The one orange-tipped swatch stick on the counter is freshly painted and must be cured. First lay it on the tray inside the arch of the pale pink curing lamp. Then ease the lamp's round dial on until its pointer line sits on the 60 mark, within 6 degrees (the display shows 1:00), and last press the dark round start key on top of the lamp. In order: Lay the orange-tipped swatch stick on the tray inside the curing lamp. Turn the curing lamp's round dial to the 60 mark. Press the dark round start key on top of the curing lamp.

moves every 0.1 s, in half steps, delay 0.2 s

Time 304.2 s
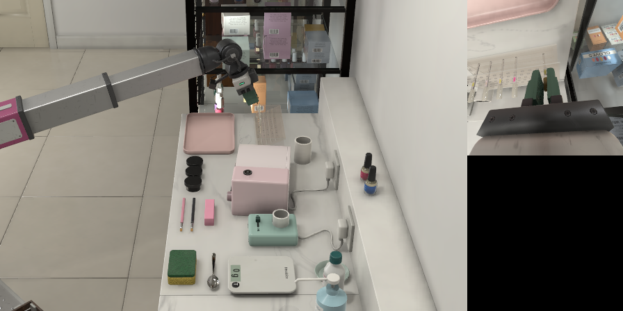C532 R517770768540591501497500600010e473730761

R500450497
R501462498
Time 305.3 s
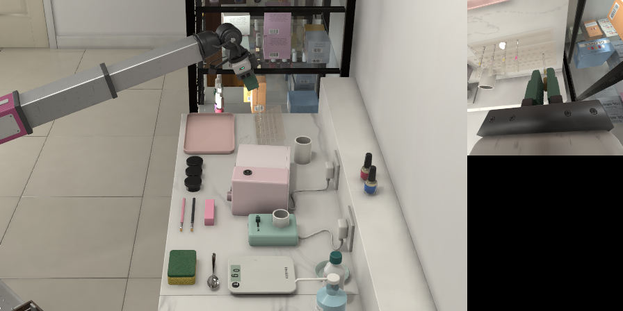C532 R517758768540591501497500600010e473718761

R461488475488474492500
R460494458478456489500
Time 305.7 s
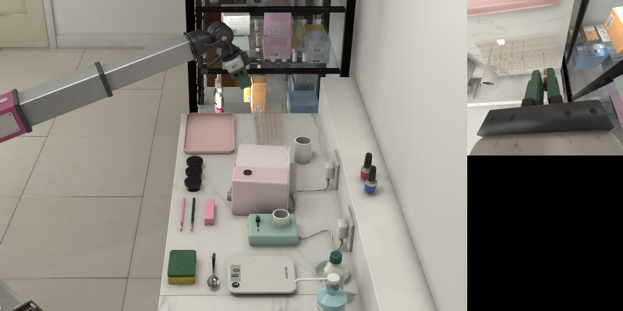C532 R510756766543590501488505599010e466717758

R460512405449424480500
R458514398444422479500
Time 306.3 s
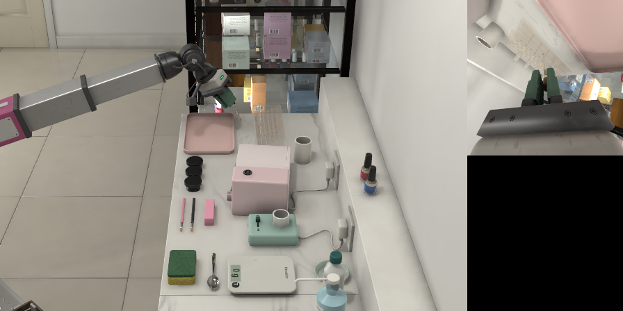C532 R497759738561580498430554547010e444726734

R466516392425434483500
R469516392422436483500
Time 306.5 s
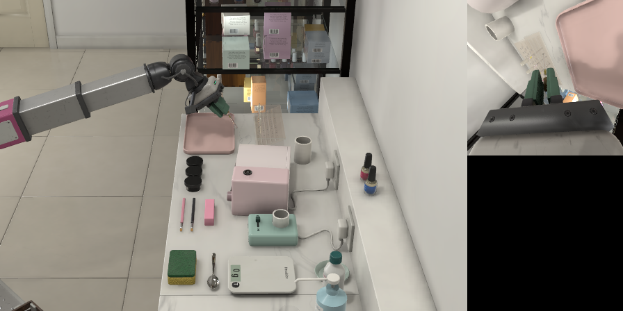C532 R493761727566575497426566513010e437730725

R475520391420440486500
R482522392418444488500
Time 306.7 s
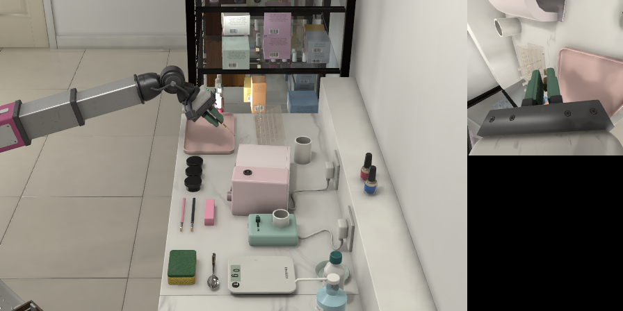C532 R490763716572569494432569477010e430735715

R488524397415446488500
R493522407416450491500
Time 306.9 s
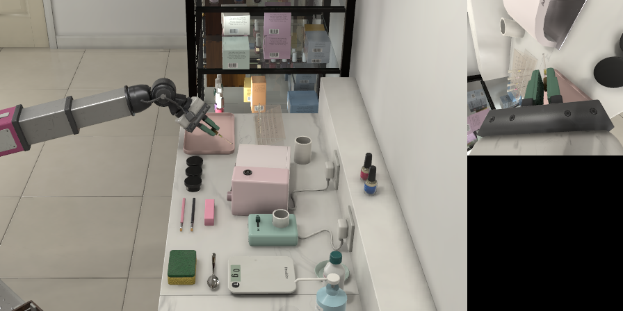C532 R487766704577563492445561443010e425740706

R500520426427462493500
R502512446444472494500
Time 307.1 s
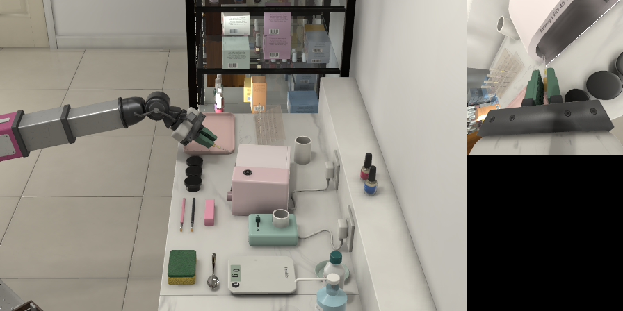C532 R485768693582557490462541417010e421745697

R502506467464482498500
R500502484482492500500
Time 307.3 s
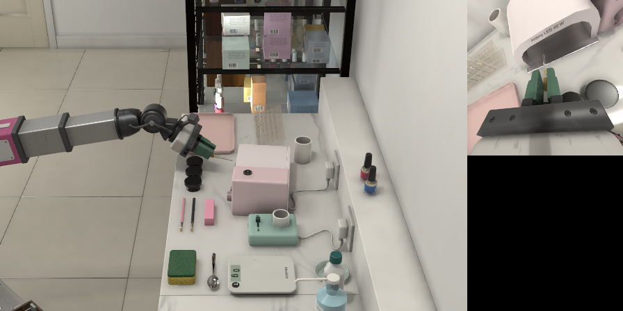C532 R485771685585551488476517404010e419750691

R500500494493498499500
hold
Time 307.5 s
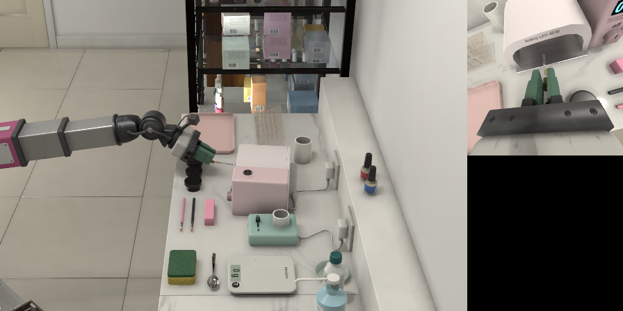C532 R486772681586549487484503401010e419752688

hold
hold
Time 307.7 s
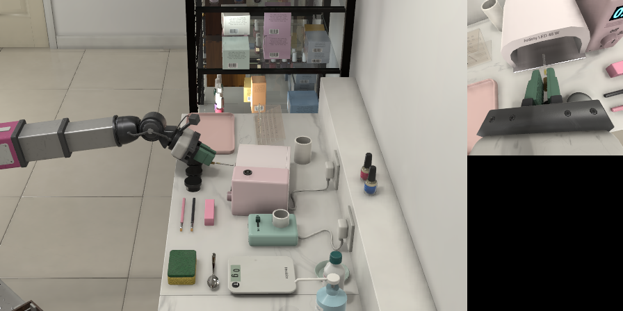C532 R486772681587548486485499401010e419752688

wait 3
R500496500
hold
hold
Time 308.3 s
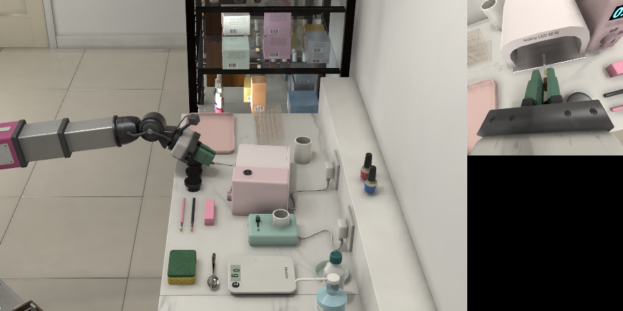C532 R486772681587548486485500401010e419752688

R498498499
hold
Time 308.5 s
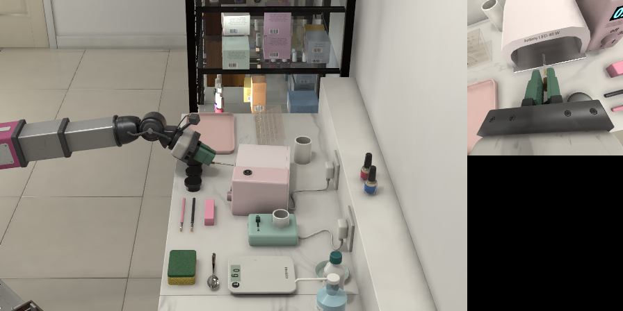C532 R486772681587548486485500401010e419752688

R503498497
R508500497
R521506494
R535510493
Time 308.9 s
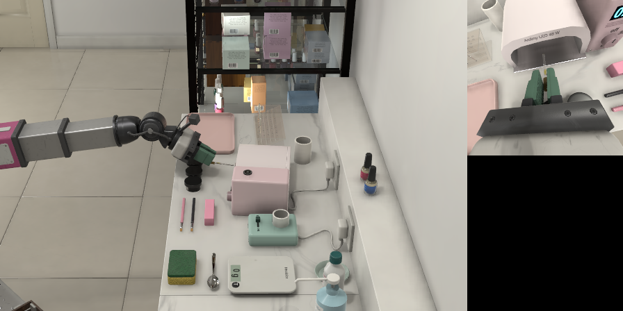C532 R486772681587548486485500401010e419752688

R549514489
R559520487
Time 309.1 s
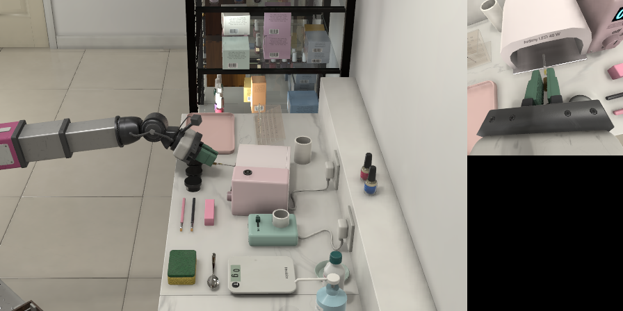C532 R488773681587548486485500401010e421753688

R563522488
R563522488
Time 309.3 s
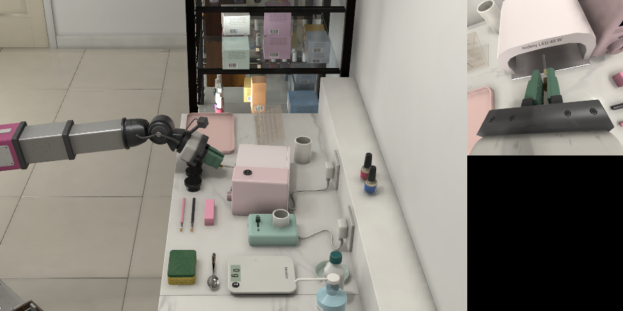C532 R493775680587548486485500401010e426754687

R557522488
R549522489
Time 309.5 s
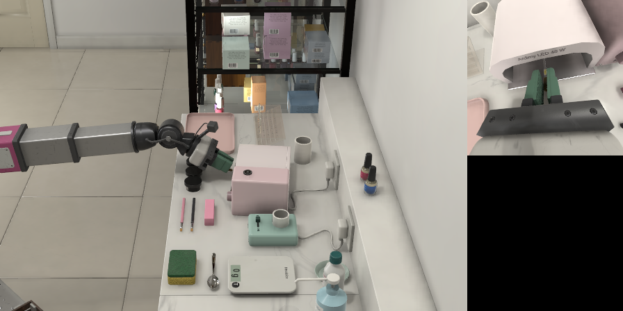C532 R500778679587548486485500401010e433757686

R533518492
R518512494
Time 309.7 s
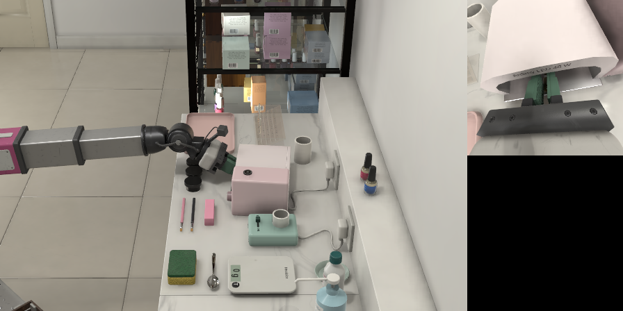C532 R507780678587548486485500401010e439759685

R507506498
R501500498500498500514
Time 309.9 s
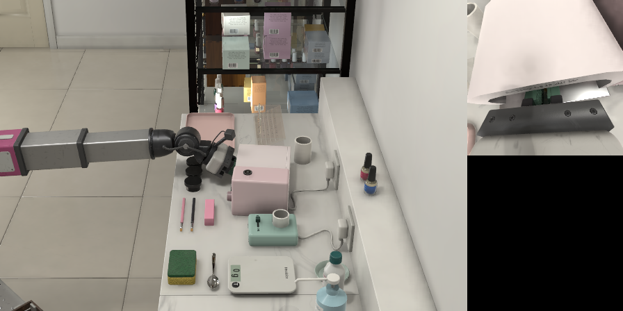C532 R511783677587548486485500401010e444761685

R498498499
hold
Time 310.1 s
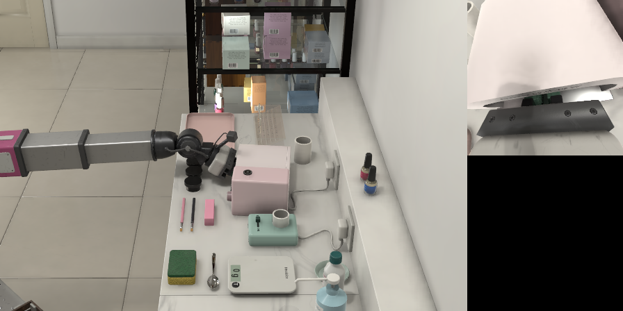C532 R512784677587548486485500401010e445762684

hold
hold
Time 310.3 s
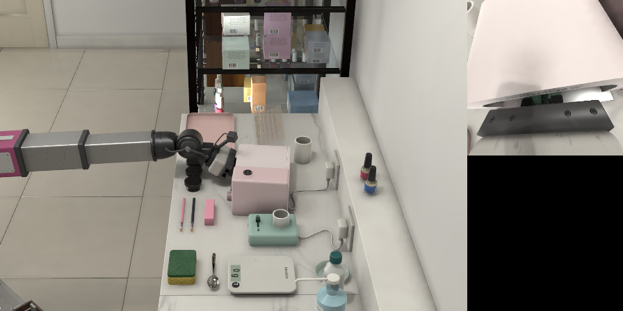C532 R512784677587548487485500401024e445762684

R500498497
hold
hold
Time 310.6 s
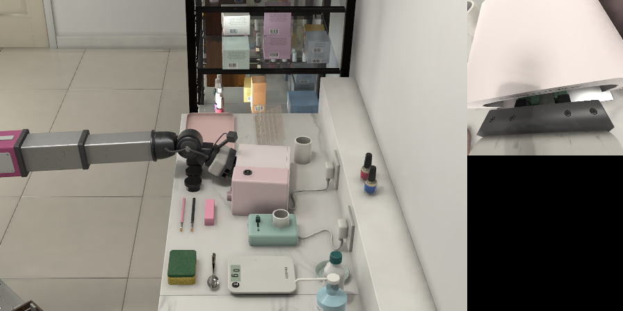C532 R512784677587548487485500401024e444762684

hold
R496496499
R489492501
R476484500
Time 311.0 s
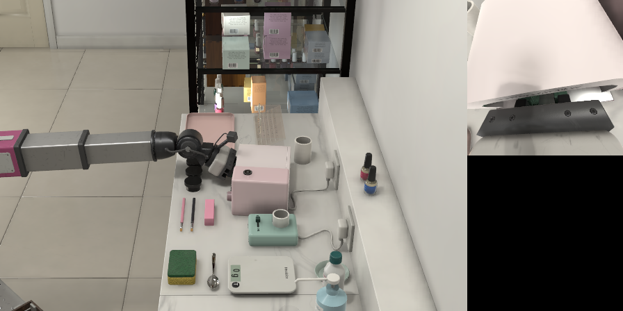C532 R512784677587548487485500401024e445762684

R466476503
R459474505
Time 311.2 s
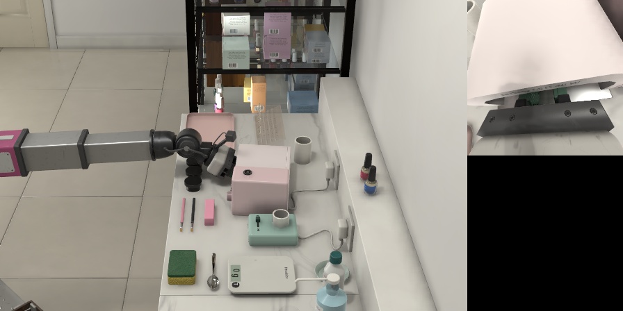C532 R510783677587548487485500401024e444762684

R459476505
R463480500503502500500
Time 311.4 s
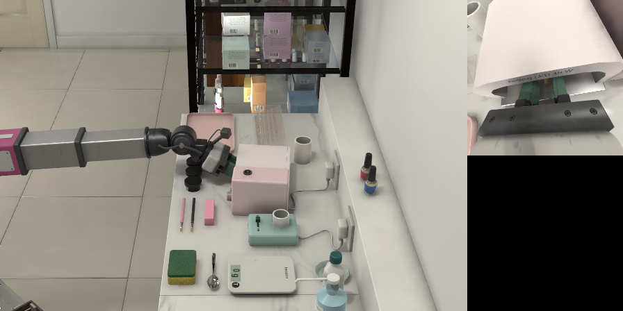C532 R506781678587548487485500401024e440760685

R470482495506504500500
R469484490516514500500
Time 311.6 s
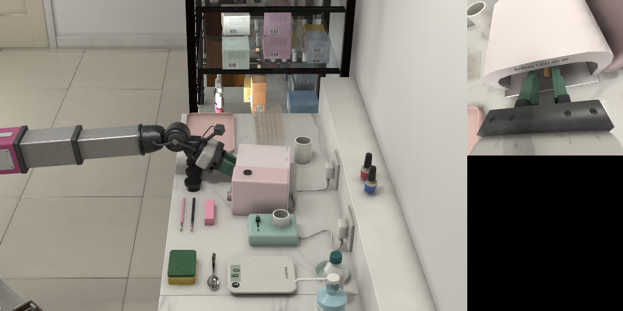C532 R502779678587548487485500401024e436758685

R467486483528526501500
R464488477544540501500
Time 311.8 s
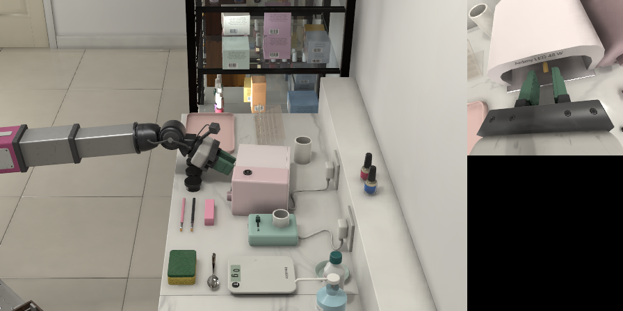C532 R499777678586548486483503402024e433756685

R461488472557554501512
R459486468562564498500
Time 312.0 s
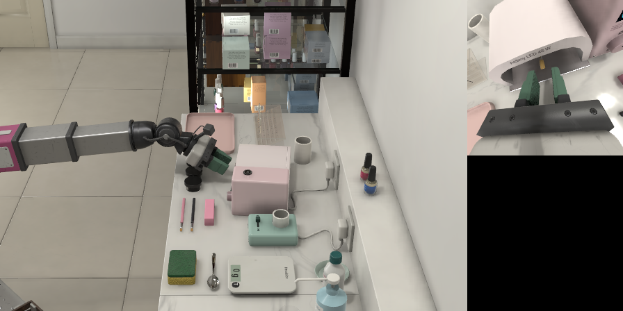C532 R495776676584551483472515405024e430754685

R463486463562570492500
R470488458559574487500
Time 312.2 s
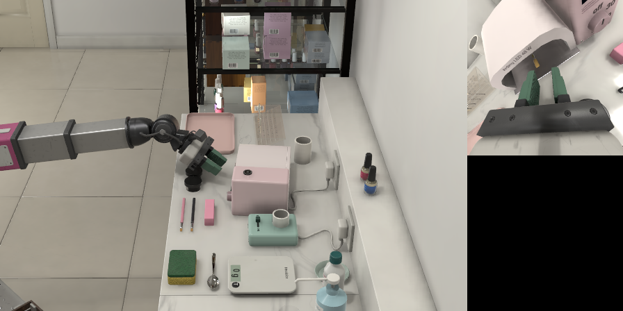C532 R491775673580555476452534419025e428752685

R477490454556578484500
R485492450552580479500
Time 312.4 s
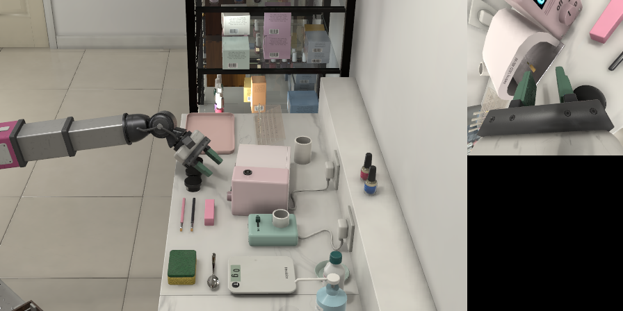C532 R487774669574559469435552444036e426749685

R496494449550582472500
R510498451547582467500
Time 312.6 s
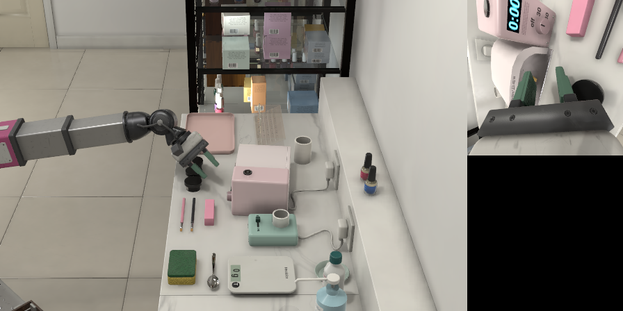C532 R485773664568562460427564476036e427747685

R518500455543584463500
R523504461538584459500
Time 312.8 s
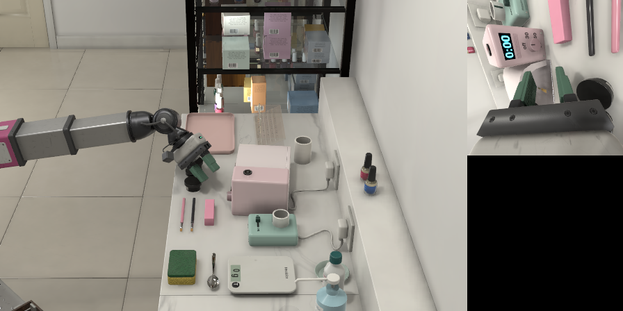C532 R485773659561563451433573510036e430746684

R525504468533582455500
R522504477526572457500
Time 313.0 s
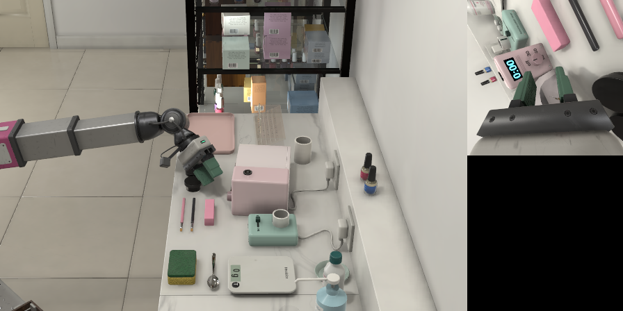C532 R487773654553562442451578540036e435746683

R516504485520558462500
R509502489511536475500
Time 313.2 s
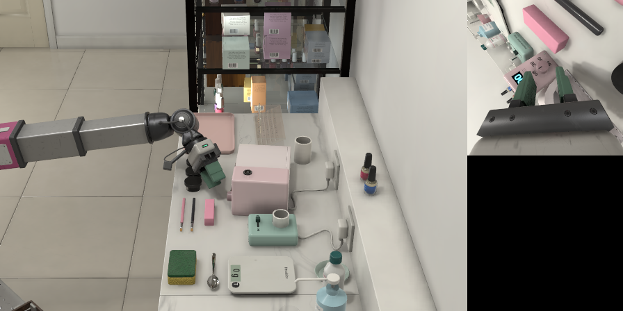C532 R490774651545561435479578559036e442747684

R504498493505518488500
hold
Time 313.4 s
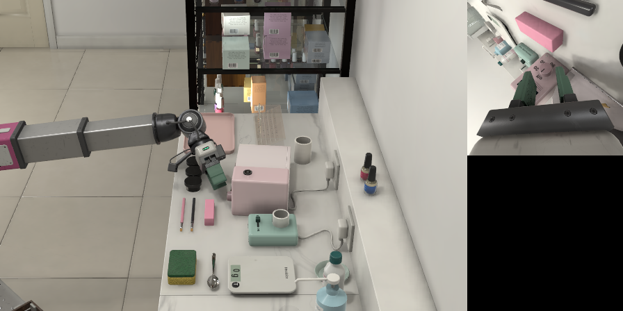C532 R492775650540560430501576565036e447748685

R498498499501502498500
hold
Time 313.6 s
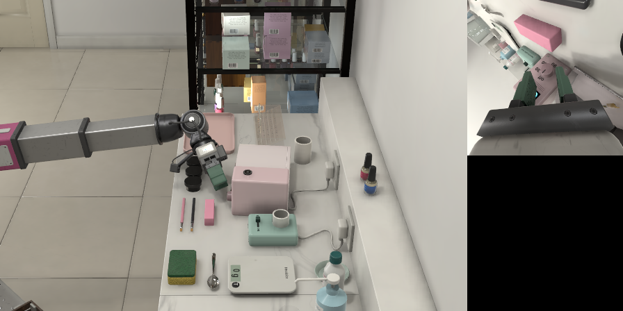C532 R492775649538559429506575566036e449749685

hold
R503498497500498500500
R504502495
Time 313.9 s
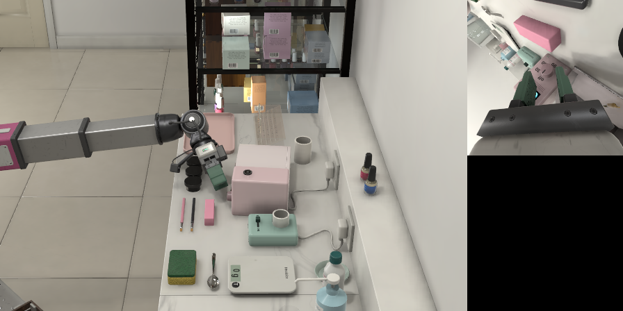C532 R492775649538559429507575566036e449749685

R506508490
R509512484
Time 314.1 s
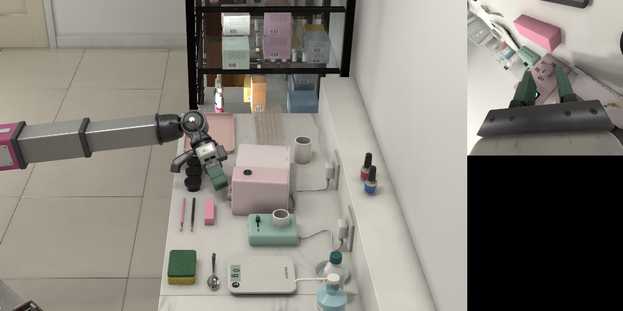C532 R493775649539559429506575566036e449749685

R510516479
R508516478500498500500
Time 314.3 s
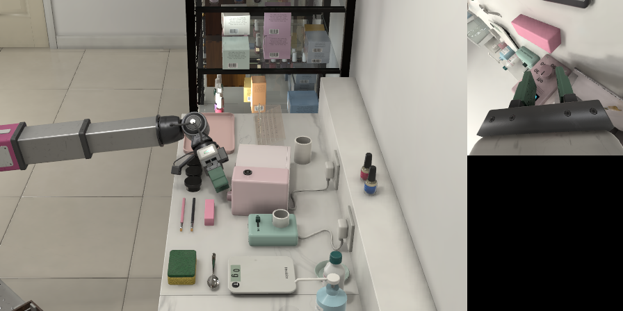C532 R493776648539559429506575566036e449750684

R507516480
R503514481
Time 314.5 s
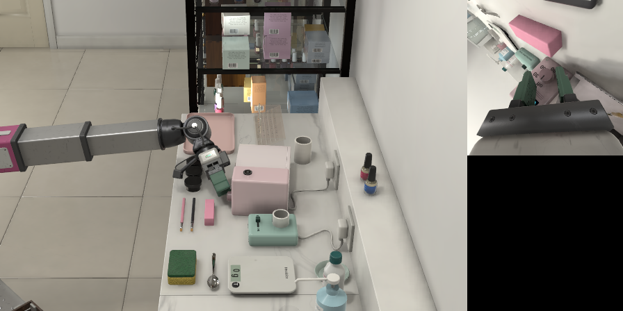C532 R494778646539559429506575566036e450751682

R500508487
R498502493503500500464
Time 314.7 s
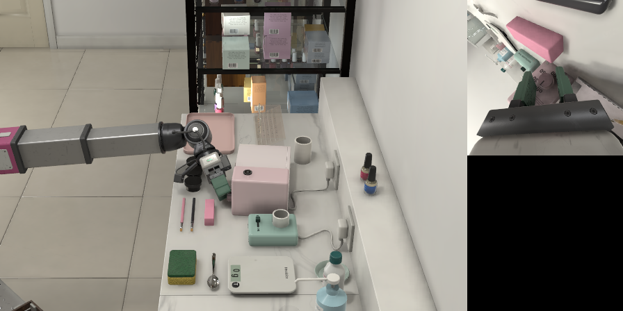C532 R495780644539559430506575566036e451753680

R498498496
R498496496500500500500
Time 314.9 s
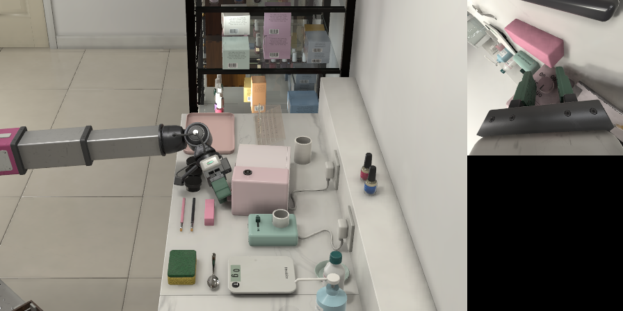C532 R495781643539559430506575566036e451754679

hold
R498498499
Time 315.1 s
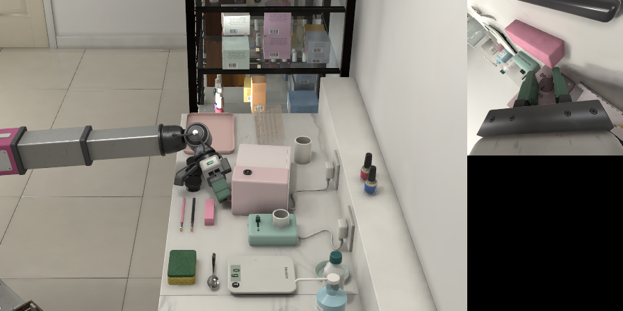C532 R495781643539560430506574567027e451754679

R498498499508500499500
R498500499518500497500
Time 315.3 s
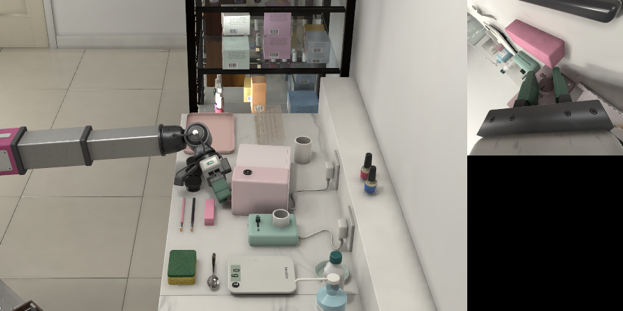C532 R495781643539560430506574566026e451754679

R498500499535500496500
R499500502552500495500
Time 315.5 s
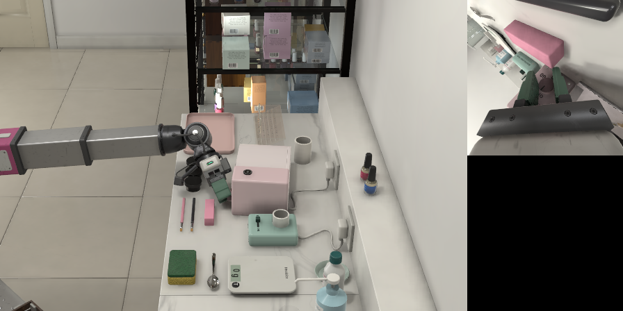C532 R495781643539562432506572569026e451754678

R499500502561500494500
R499500502562500495500
